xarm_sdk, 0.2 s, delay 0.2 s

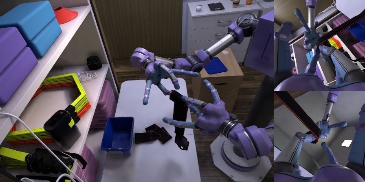R 703 -127 574, 0 99 -14, -8 14 99, 26, tips 0 -23 179, 146 0 157, 0 23 179, -146 0 157. L 706 -55 566, 1 -99 -14, -26 13 -96, 0, tips 0 11 182, 116 0 177, 1 -8 183, -116 0 177. Camera 1078 303 1140, -30 -66 -69, -83 54 -15
right.set_servo_cartesian([702.6, -127.2, 574.4, 97.9, 4.7, -179.2])
right.set_gripper_position(112)
right.move_thumb(0.0, -22.6, 178.9)
right.move_index(146.1, 0.0, 157.5)
right.move_middle(-0.1, 22.6, 178.9)
right.move_ring(-146.3, 0.0, 157.3)
left.set_servo_cartesian([705.6, -54.9, 565.7, -98.3, -14.6, -177.6])
left.set_gripper_position(0)
left.move_thumb(0.0, 11.1, 182.2)
left.move_index(115.8, 0.0, 176.9)
left.move_middle(0.8, -8.2, 182.9)
left.move_ring(-115.9, 0.0, 177.2)

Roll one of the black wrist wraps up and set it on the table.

right.set_servo_cartesian([703.4, -127.1, 574.7, 97.7, -3.4, -180.6])
right.set_gripper_position(69)
right.move_thumb(0.0, -16.7, 179.4)
right.move_index(146.7, 0.0, 157.5)
right.move_middle(-0.1, 17.6, 178.9)
right.move_ring(-145.6, 0.0, 157.6)
left.set_servo_cartesian([705.4, -54.8, 566.0, -98.3, -14.6, -177.5])
left.move_thumb(0.0, -3.5, 174.4)
left.move_index(115.5, 0.0, 177.0)
left.move_middle(-0.2, 10.3, 174.2)
left.move_ring(-115.5, 0.0, 177.4)
